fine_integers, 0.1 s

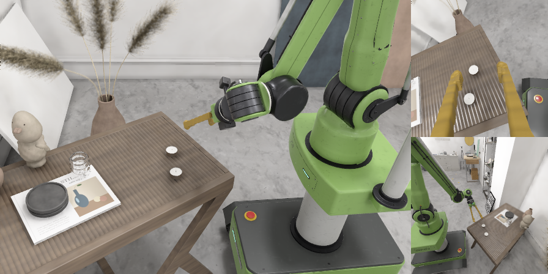R 472 -45 177, 29 -66 -70, -94 -33 -9, 64. Camera 616 851 830, -14 -78 -61, -99 13 7
47179,-4454,17688,20791,-15374,9533,6400

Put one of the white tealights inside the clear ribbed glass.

48462,-6017,14358,20317,-16913,7851,6400
